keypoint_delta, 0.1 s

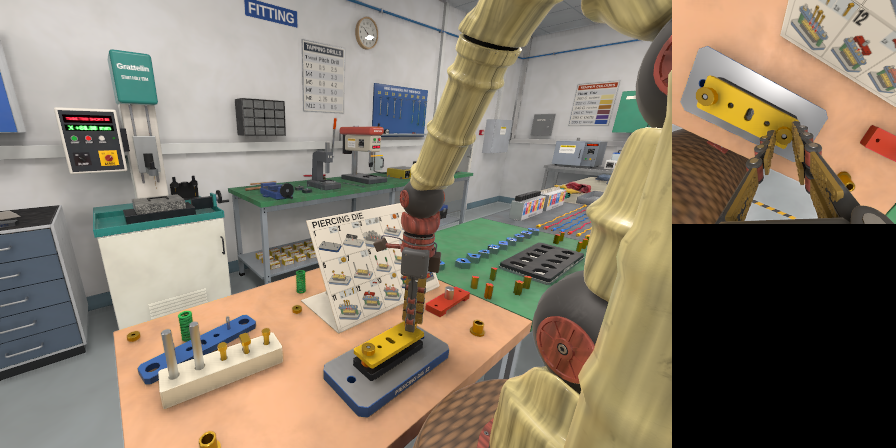R 174 402 588, 1 100 0, 38 0 93, 26. Base. Camera 496, 0 29 96, 100 -1 0

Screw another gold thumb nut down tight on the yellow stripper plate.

R500500500501501529497501470
